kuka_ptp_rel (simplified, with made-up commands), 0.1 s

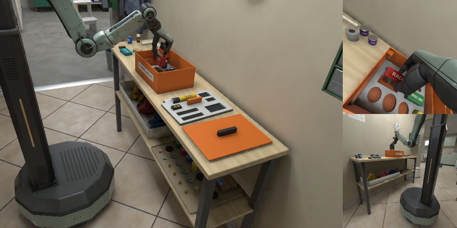R joints 10 14 110 9 -94 -6, 606 -38 925, -12 7 -99, 99 1 -12, 15, tips 19 33 149, 21 80 150, 8 54 76, -13 51 68. Torso joints 683. Base. Camera -27 -1326 1471, 41 72 -55, 89 -46 6

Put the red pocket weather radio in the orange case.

PTP_REL {A1 0.06, A2 -0.63, A3 -1.44, A4 0.04, A5 2.03, A6 -0.35}
GRIP(0.0)
